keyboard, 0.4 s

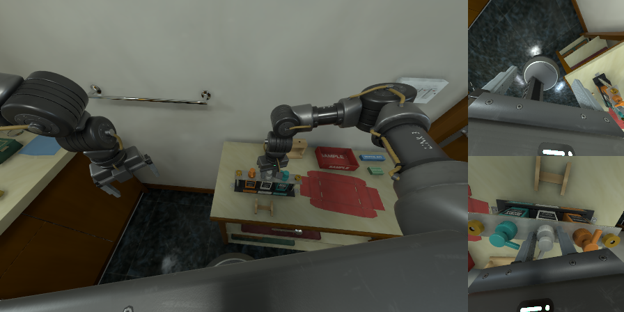R 150 590 361, 0 100 0, -97 0 -24, 42. L -304 437 238, 0 100 0, 81 0 58, 110. Camera 1540, 0 79 62, 100 0 0

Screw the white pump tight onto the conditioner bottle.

R> r7 z5
